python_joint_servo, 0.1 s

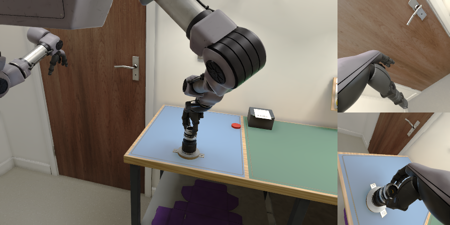R joints -47 49 122 44 -31 -18, 250 -369 116, 1 -2 -100, 81 59 -1, 43, tips 15 16 124, 23 74 125, 5 74 125, -12 43 56, -28 40 51. L joints -13 8 128 -11 -68 2, 419 353 252, 17 30 -94, -98 -2 -18, 96, tips 15 12 123, 26 -105 124, 5 -106 125, -16 -106 122, -40 -102 103. Torso joints 699. Base. Camera -575 -470 544, 89 21 -40, 25 -97 5
right.servo_j([-0.822, 0.857, 2.122, 0.770, -0.544, -0.311])
right.gripper.move(0.043)
right.move_thumb(0.015, 0.016, 0.124)
right.move_index(0.023, 0.074, 0.125)
right.move_middle(0.005, 0.074, 0.125)
right.move_ring(-0.012, 0.043, 0.056)
right.move_little(-0.028, 0.040, 0.051)
left.servo_j([-0.228, 0.143, 2.226, -0.195, -1.186, 0.031])
left.gripper.move(0.096)
left.move_thumb(0.015, 0.012, 0.123)
left.move_index(0.026, -0.105, 0.124)
left.move_middle(0.005, -0.106, 0.125)
left.move_ring(-0.016, -0.106, 0.122)
left.move_little(-0.040, -0.102, 0.103)
torso.move(0.699)
base.move(0.000, 0.000, 0.000)

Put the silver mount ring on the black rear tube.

right.servo_j([-0.819, 0.601, 2.125, 0.239, -0.604, 0.226])
right.gripper.move(0.028)
right.move_thumb(0.016, 0.029, 0.122)
right.move_index(0.023, 0.067, 0.124)
right.move_middle(0.005, 0.067, 0.123)
left.servo_j([-0.228, 0.141, 2.226, -0.197, -1.186, 0.030])
